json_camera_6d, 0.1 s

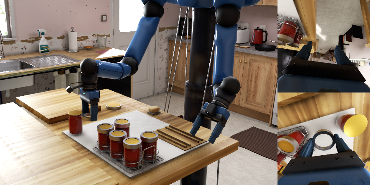R -221 104 1478, -3 96 28, -59 -24 77, 69. L 237 160 1224, -52 83 -21, 66 23 -71, 76. Base. Camera 669, 1 -95 -30
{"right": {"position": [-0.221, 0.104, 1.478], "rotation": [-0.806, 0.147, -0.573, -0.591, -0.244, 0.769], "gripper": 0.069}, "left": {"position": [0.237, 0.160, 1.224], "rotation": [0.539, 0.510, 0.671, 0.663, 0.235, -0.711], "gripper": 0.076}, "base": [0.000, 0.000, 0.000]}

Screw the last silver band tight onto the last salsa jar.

{"right": {"position": [-0.240, 0.059, 1.484], "rotation": [-0.815, 0.133, -0.564, -0.578, -0.243, 0.779], "gripper": 0.063}, "left": {"position": [0.237, 0.160, 1.224], "rotation": [0.539, 0.510, 0.671, 0.663, 0.234, -0.711], "gripper": 0.076}, "base": [0.000, 0.000, 0.000]}
